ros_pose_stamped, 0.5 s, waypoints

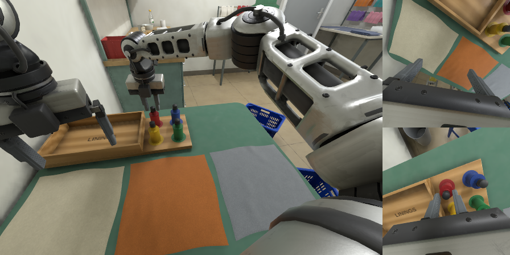R 581 -122 105, 12 -5 -99, -42 -91 -1, 30. L 370 70 195, 0 0 -100, 0 -100 0, 110. Base. Head -28 42. Camera 114 -39 409, 66 -35 -67, -47 -88 0
right_pose: {position: {x: 0.5808, y: -0.1220, z: 0.1055}, orientation: {x: 0.975, y: -0.213, z: 0.066, w: 0.012}}
right_gripper: {position: 0.0301}
left_pose: {position: {x: 0.3698, y: 0.0698, z: 0.1955}, orientation: {x: 1.000, y: -0.001, z: 0.001, w: 0.000}}
left_gripper: {position: 0.1100}
base: {forward: 0.0000, left: 0.0000, turn_left: 0.000}
head: {pan: -0.488, tilt: 0.734}

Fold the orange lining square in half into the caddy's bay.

right_pose: {position: {x: 0.5807, y: -0.1221, z: 0.1139}, orientation: {x: 0.975, y: -0.213, z: 0.066, w: 0.012}}
left_pose: {position: {x: 0.3700, y: 0.0698, z: 0.1942}, orientation: {x: 1.000, y: -0.001, z: 0.001, w: 0.000}}
head: {pan: -0.485, tilt: 0.737}
